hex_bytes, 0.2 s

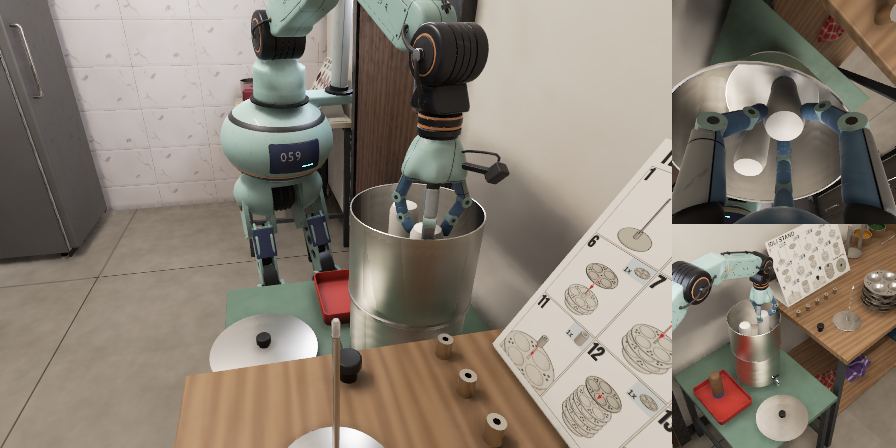R 141 292 545, 0 100 0, -96 0 -29, 43, tips 0 -29 146, 26 15 146, -26 14 146. Base. Camera 1179, 0 46 89, 100 0 0

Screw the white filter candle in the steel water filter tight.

7FB7F68017F37F5DA9CDF800800800800800800800800800800800800
